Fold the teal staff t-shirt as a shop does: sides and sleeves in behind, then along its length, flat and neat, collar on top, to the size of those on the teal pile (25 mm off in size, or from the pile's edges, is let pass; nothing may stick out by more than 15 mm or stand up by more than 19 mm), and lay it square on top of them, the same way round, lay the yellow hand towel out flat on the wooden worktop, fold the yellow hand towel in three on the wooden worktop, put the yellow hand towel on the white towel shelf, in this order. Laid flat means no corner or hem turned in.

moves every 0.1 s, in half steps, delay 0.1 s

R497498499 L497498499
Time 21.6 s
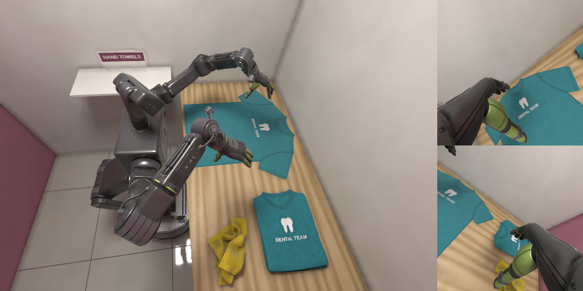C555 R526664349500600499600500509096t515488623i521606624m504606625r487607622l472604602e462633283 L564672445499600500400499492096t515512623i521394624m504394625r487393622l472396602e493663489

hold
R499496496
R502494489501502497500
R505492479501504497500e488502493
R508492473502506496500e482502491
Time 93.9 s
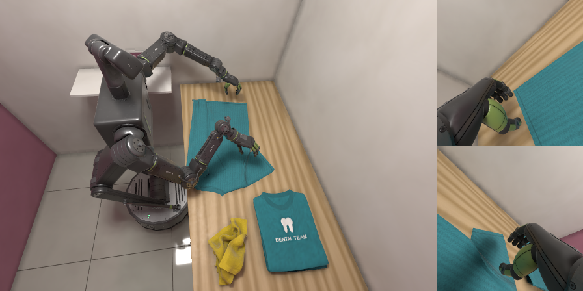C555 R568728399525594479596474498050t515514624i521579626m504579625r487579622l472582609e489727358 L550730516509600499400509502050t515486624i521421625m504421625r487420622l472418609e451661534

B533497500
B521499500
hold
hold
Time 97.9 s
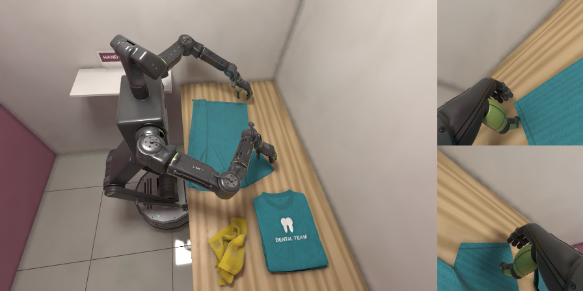C555 R584738395504600495600496497046t515516624i521578626m504577625r487578622l472580609e522683329 L562738513501600500400501503046t515484624i521423625m504423625r487422622l472420609e467663532

R513536487511500512500 L504532492501500504500
R509534492 L502532496
R507530493 L501530494
R502524496500500500500 L499524496
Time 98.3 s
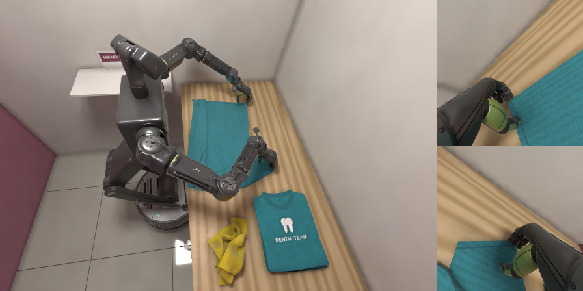C555 R586746393498600500600502497046t515516624i521578626m504577625r487578622l472580609e521687329 L562746512499600500400499503046t515484624i521423625m504423625r487422622l472420609e470667531

R501516497e501502504 L498516497
R499508498 L499506498
hold
hold
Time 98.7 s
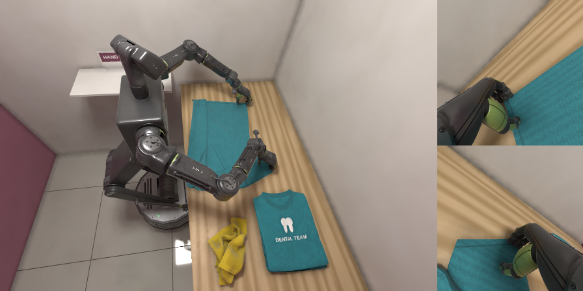C555 R587748393498600500600502497046t515516624i521578626m504577625r487578622l472580609e521687329 L563748512499600500400499503046t515484624i521423625m504423625r487422622l472420609e471668530

hold
R499500498 L498498497
R499502498 L498502497
R498504497 L499504498
R498504497 L497504499
R499506498 L496504498
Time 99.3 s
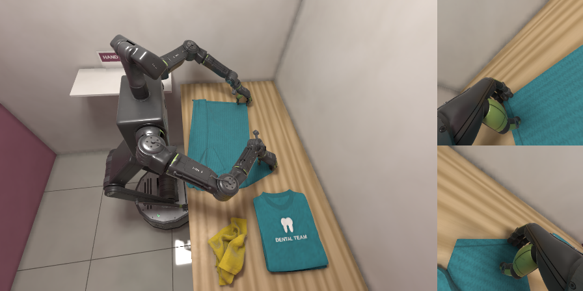C555 R587749393498600500600502497046t515516624i521578626m504577625r487578622l472580609e521688329 L563750512499600500400499503046t515484624i521423625m504423625r487422622l472420609e471668530

R497506499 L498504497
R497504499 L499504498
R497504499 L499504498
R497508499 L499504498
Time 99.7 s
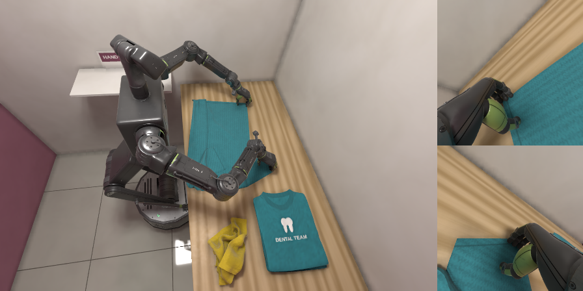C555 R587750393499600500600501497046t515516624i521577625m504577625r487578622l472580609e521688330 L562751512499600500400499503046t515484624i521423625m504423625r487422622l472420609e472669530

Ri501500500m501500500 L499504498
R496506498i501500500 L499504498
Rm501501500 L499506498
hold
Li500499500m500499500
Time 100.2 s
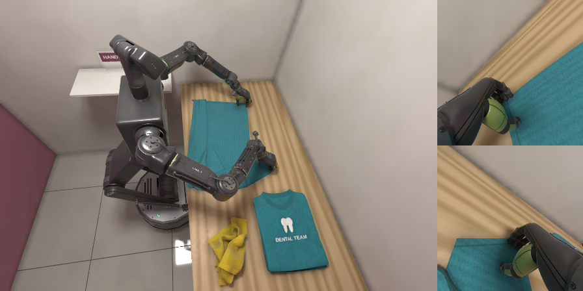C555 R587750393499600500600501497046t515516624i521577625m505577625r487578622l472580609e521688330 L563752512500600500400500503046t515484624i521424625m504424625r487422622l472420609e472670529

hold
Rm500501501 Li500498500m501498500
Lm501498501
Rt500505499i500497500m500499500r500495500l500495500 Lt500495500i500502500m500500501r500506500l501507500
R497508499t501515497i500492499m500497499 Lt501484498i500508499m500504500
Rt502524495i500487498m500494499l500495500 L496506498t502474495i500513498m500507499
Rt502521495m500494499r500497499l500497500 Lt502475494i500513498m500508499r500504500l500503500
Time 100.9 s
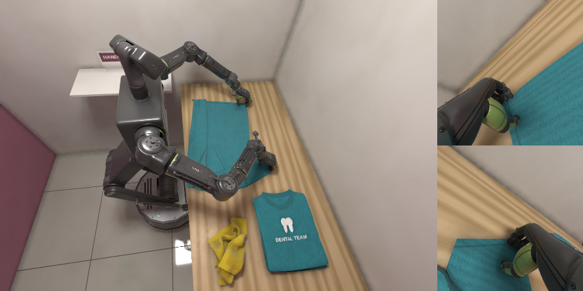C555 R587751393499600500600501497029t516529622i521572624m504574624r487573622l472575609e521689330 L563752512500600500400500503029t515472623i521430624m504426624r487428622l473426609e472670529

Rt501516496i500489498m500493499r500496500l500496500 L496506501t501484496i500510499m500507499r500505500l500504500
Rt500503500i500495500m500495500r500494500l500495500 L496506501t500498500i500504500m500505500r500507500l500506500
Rt499496503i500499501r500494500l500494500 Lt499505503i500501501r500506500l500506500
R496506498t499492503r500494500l500495500 Lt499507503m500502501r500505500l500506500
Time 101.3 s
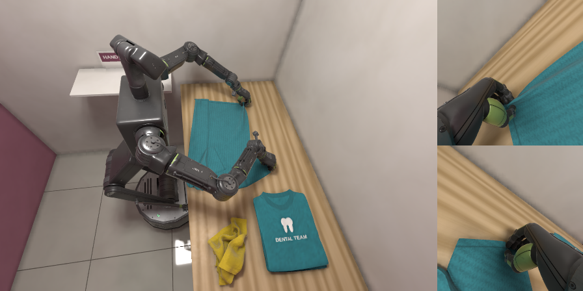C555 R587751393499600500600501497009t516541620i521563623m505567624r487567622l472570609e521689330 L563752512500600500400500503010t516461621i521437624m504434624r487434622l473432610e472670529

R496508498t499493503m500499501r500495500l500495500 Lt499507502i500499501r500504500
Rt499494502i500502501 L494508499r500504500l500504500
Rt500495501i500503501r500499500l500499500 Lt500504501r500501500l500501500
Rt500493501i500505501m500502501r500504500l500503500 Lt500507502i500496501m500497501r500496500l500496500
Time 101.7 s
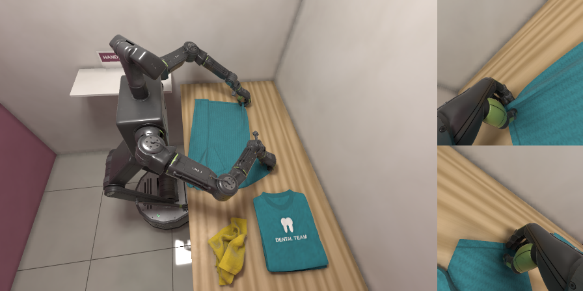C555 R587751393499600500600501497015t515534623i521563624m505566624r487563622l472565609e521689330 L563752512500600500400500503015t515466622i521438624m504435624r487439622l473437610e472670529

Rt500490501i500508501m499505501r500508500l500508500 Lt500510502i500492501m500495501r500491500l500491500
Rt500489502i500509502r500508500l501508500 Lt500511502i500491501m500494501r500490500l500491500
R496508498t500490502i500509502m499506502 L496510501t500511501i500491501m500494501l500494500
Rt500490502i500509502 L496510501t500510501i500493501m500495501r500497500
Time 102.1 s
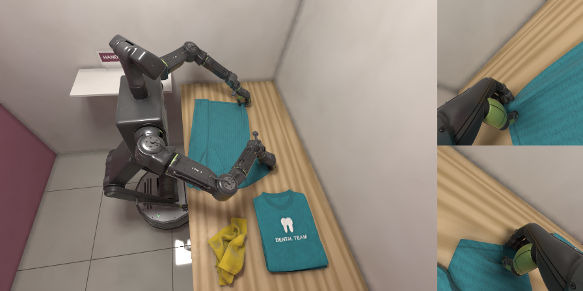C555 R587751393499600500600501497025t515527624i521566624m504569624r487571622l473573609e521689330 L563752512500600500400500503027t515473624i521431625m504430625r487429622l473427610e472670529

Rt500491501i500509502m500505502l500501500 Lt499509501
Rt500491501i501509502m500505502 L496508501t500508501i500495501m499497501
R498508497t499491501i501510502m500506502 Lm499497501
Lt500505501
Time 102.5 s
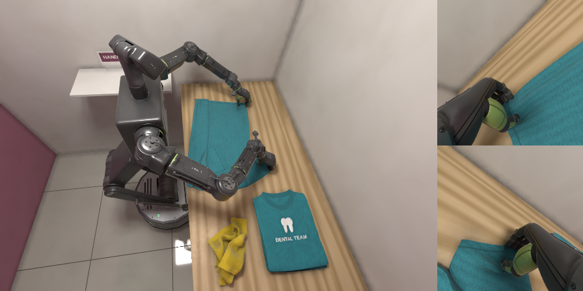C555 R587750393499600500600501497034t515521625i521569625m504570625r487571622l473574609e521689330 L563752512500600500400500503037t515480624i521428625m504428625r487428622l473427610e472670529

Rt500503499i500501500m501500500r500493500l500493500 Lt500494499i500502499m500501500r500505500l500504500
Rt501512498i500496499m500497499 Lt502479495i500511498m501505499
R498508497t501518496i500492498m500495499 Lt503465489i500518496m501509498
R498506497t501520495i500491498m500495499 Lt504465486i500519495m500510497r500502500l500502500
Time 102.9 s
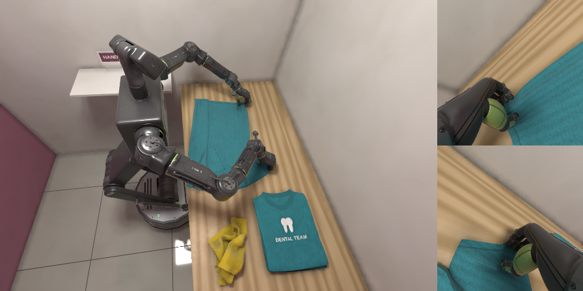C555 R587751393499600500600501497023t516530623i521567624m504568624r487565622l473567610e521689330 L563752512500600500400500503014t516463621i521436624m504432624r487433622l472430610e472670529

Rt502524491i500487496m500493498r500499500l500498500 Lt503475489i499516495m500510498r500504500l500504500
Rt502516494i500490498m500494499r500498500l500497500 Lt501489496i499510497m500506499r500505500l500506500
R496504498i499493498m500495499r500497500l500496500 Lt500493498i500509498m500503500r500505500
R496506498t501505499i499494499m500497500r500496500 Lt500498500i500507498r500505500l500505500
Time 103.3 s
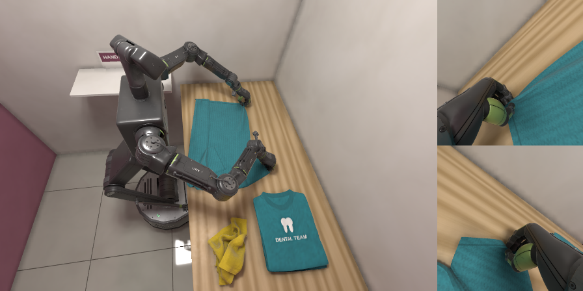C555 R587751393499600500600501497000t517545619i521559623m504561623r487563622l473564610e521689330 L563752512500600500400500503000t517453618i520439624m504439623r487437622l472436610e472670529

Rt500501501i499496500m500499501r500496500l500497500 L496508501t499502502i500506499m500501501r500504500l500504500
Rt500497502i500498500l500497500 Lt499506503i500503500m500500501
R496508498t500496502i500498500r500497500l500497500 Lt499506503
Rt500495502i500499500m500500501r500497500l500497500 Lt499508503i500500501m500498501r500498500l500498500
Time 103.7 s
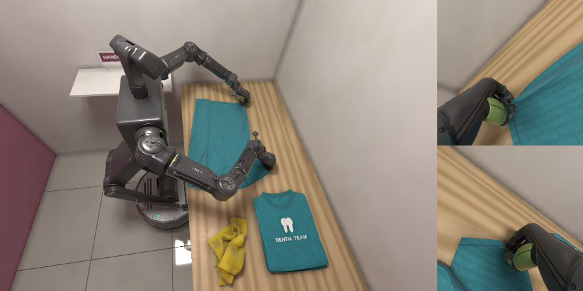C555 R587751393499600500600501497002t516542621i521558623m504560624r487559622l472561610e521689330 L563752512500600500400500503003t516458621i521441624m504440623r487441622l472440610e472670529

R496508498t500501500i500497500m500499500 Li500497501r500501500l500500499
Rt500505499i500496500m500499500 Lt500499500i500499500m500499501
Rm500499500 L493510500t501492498i500502499m500501500
Rt500503499i500498500r500499500l500499500 Lt501493498l500501500
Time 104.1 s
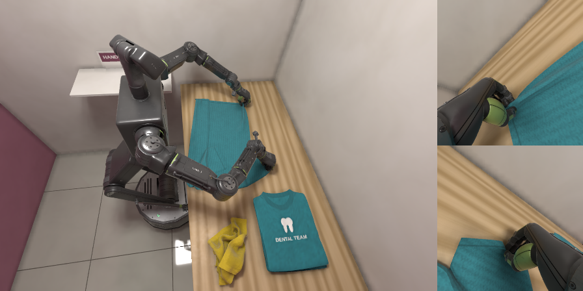C555 R587751393499600500600501497001t516542622i521556624m504559623r487557622l472559609e521689330 L563752512500600500400500503005t516460622i521440624m504440624r487442622l472440609e472670529

Rt501510496i500494498m500497499l500498500 Lt501487495i500507498m500503499
Rm500497500r500498500 Lt502480490i500512496m500505498
Rt502519491i500489496m500495499 Lt504472484i499517493m500508497
Rt504526486i499484494m500494498 Lt504470482i499518493m500508497
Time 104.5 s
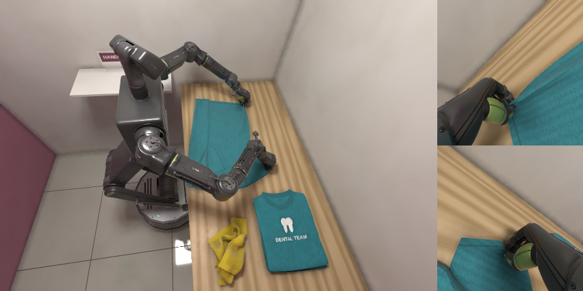C555 R587751393499600500600501497000t515544621i521556624m504555623r487555622l472557609e521689330 L563752511500600500400500503000t516456621i520441624m504442623r487442622l472440609e472670529

Rt504530483i499481492m500493497l500499500 Li499519492m501508497r500501500l500501500
R496508498t506528483i499480491m500494497r500499500 Lt505469481m501508497
Rt506523486i499481491m501493497r500498500l500498500 Li499520492m501509497r500502500l500502500
Rt507523485i500480491m501492497l500498500 Li499521492
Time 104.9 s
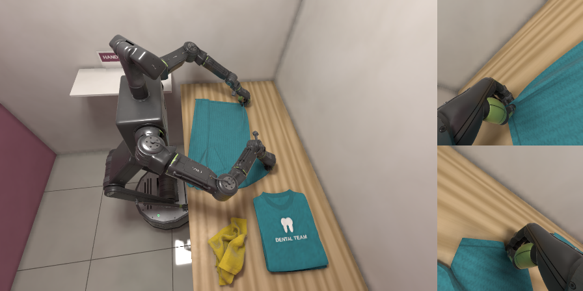C555 R587751393499600500600501497000t513551618i518555624m503554623r487554622l472556610e521689330 L563752511500600500400500503000t516456621i520441624m505442623r487443622l472441609e472670529

Rt507524485r500498500 L494508502t505468481r500502500
Rl500498500 Li503521491m500509496l500501500
Rm501492496r500498500 L495508503t507467480i504522491
R498498501500500500500t500490506i498501502m500499502r500495500l500495500 L498498501500500500500r500501500l500501500
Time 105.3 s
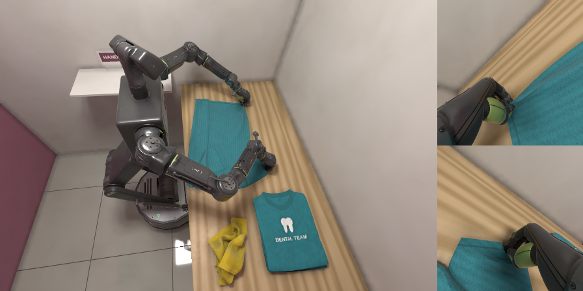C555 R587751393499600500600501497000t515553618i523552623m504553623r487552622l472553610e521689330 L563752511500600500400500503000t514456621i516441624m504443624r487445622l472443609e472670529

Rt500490507 Lm501509496
Ri498499502m500498502 Ll500501500
R498502497t501496503i499496500m500496500 Lm501510496r500501500
Rt501499502i499494499m500495500
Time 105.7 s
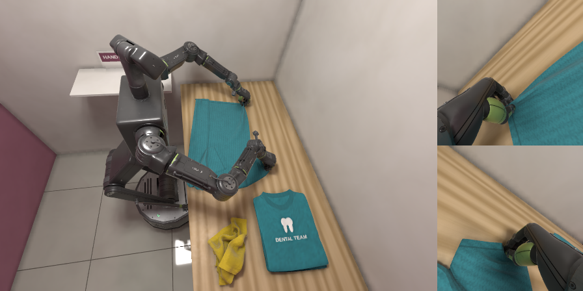C555 R587750393499600500600501497000t514547623i522553626m504551626r487547622l472549610e521689330 L563752511500600500400500503000t515455621i517441625m504443624r487446622l472444609e472670529

Ri499493498m500495499 L499500498i502523490
Rt503513494i498488495m501495497 Lt506467479
Rt505529484i497478490m501490494 Ll501501500
Rt508541475i496470485m502485492 Lt503467479m500511495r500501500
